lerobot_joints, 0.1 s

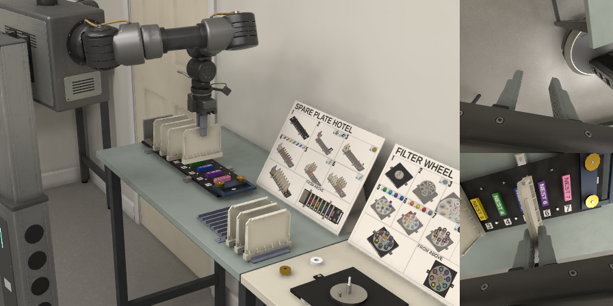R joints 96 31 -113 119 -70 -4 6, 443 -216 168, -1 0 -100, -18 -98 0, 7. L joints 107 61 -122 127 -72 -3 -70, 394 391 198, 0 0 -100, -68 -73 0, 40. Torso joints 876. Base. Camera -912 -1887 947, 62 70 -37, 75 -66 0
{"right_j1.pos": 96.2, "right_j2.pos": 31.3, "right_j3.pos": -113.1, "right_j4.pos": 118.5, "right_j5.pos": -70.0, "right_j6.pos": -4.3, "right_j7.pos": 5.6, "right_grip.pos": 7, "left_j1.pos": 107.4, "left_j2.pos": 60.5, "left_j3.pos": -121.8, "left_j4.pos": 126.7, "left_j5.pos": -71.9, "left_j6.pos": -2.8, "left_j7.pos": -69.8, "left_grip.pos": 36, "t1.pos": 875.6, "forward.pos": 0.0, "left.pos": 0.0, "turn_left.pos": 0.0}

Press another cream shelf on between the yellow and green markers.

{"right_j1.pos": 96.1, "right_j2.pos": 21.4, "right_j3.pos": -112.5, "right_j4.pos": 110.1, "right_j5.pos": -68.9, "right_j6.pos": -1.4, "right_j7.pos": 7.5, "right_grip.pos": 0, "left_j1.pos": 107.3, "left_j2.pos": 60.6, "left_j3.pos": -121.8, "left_j4.pos": 126.7, "left_j5.pos": -71.8, "left_j6.pos": -2.9, "left_j7.pos": -69.9, "left_grip.pos": 36, "t1.pos": 876.2, "forward.pos": -0.1, "left.pos": 0.0, "turn_left.pos": 0.0}
